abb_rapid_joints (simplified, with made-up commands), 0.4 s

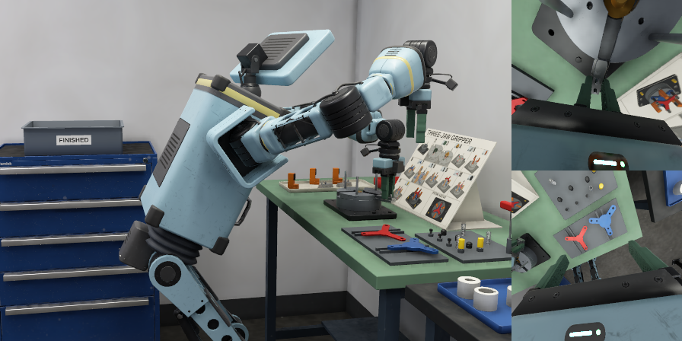R joints 152 62 -95 92 -72 114 -131, 462 -401 308, 1 0 -100, -27 -96 0, 110. L joints 122 -2 -98 61 99 -85 2, 561 -51 76, 0 -1 -100, 87 49 0, 18. Torso joints 406. Base. Camera -326 -1887 487, 23 96 -17, 97 -24 1
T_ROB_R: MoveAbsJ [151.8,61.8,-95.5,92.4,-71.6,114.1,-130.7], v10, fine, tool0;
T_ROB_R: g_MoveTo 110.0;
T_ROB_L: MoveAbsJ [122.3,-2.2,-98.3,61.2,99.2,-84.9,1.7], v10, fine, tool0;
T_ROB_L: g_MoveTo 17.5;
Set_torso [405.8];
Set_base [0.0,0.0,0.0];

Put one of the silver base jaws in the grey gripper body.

T_ROB_R: MoveAbsJ [151.9,61.8,-95.5,92.5,-71.6,114.1,-130.7], v10, fine, tool0;
T_ROB_L: MoveAbsJ [122.5,-2.2,-98.2,61.0,99.4,-85.5,1.5], v10, fine, tool0;
T_ROB_L: g_MoveTo 9.2;
Set_base [0.2,0.1,0.0];
